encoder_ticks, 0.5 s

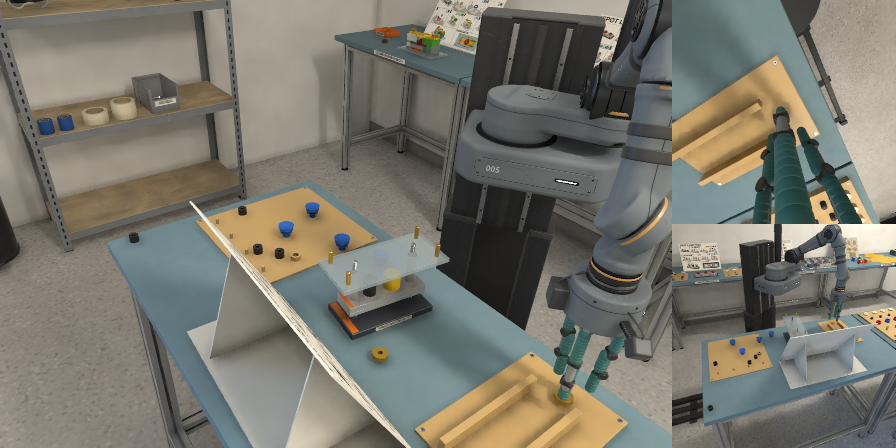R joints -79 77 49 112 -6 23 107, 438 167 50, -1 0 -100, -93 36 1, 42. Torso joints 870. Base. Camera 1089 20 678, -79 -30 -54, -37 93 2
1153,2919,2602,3324,1982,2305,3270,42,870,0,0,2048

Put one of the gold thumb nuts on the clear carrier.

1158,2914,2609,3331,1995,2283,3268,42,869,0,0,2048
